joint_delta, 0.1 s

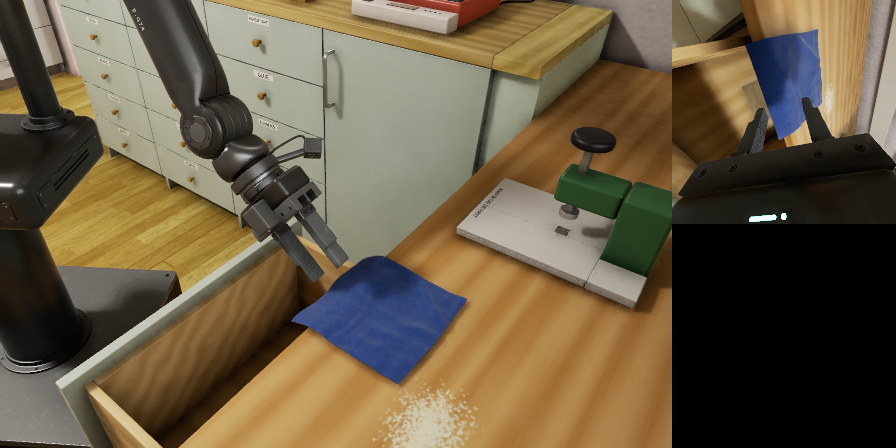R joints -99 48 -26 107 13 -16 107, 247 682 794, 40 64 -65, 35 55 76, 50. Camera 741 732 1237, -79 -6 -61, -7 100 0

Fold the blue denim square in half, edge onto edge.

R467540476522534409513500
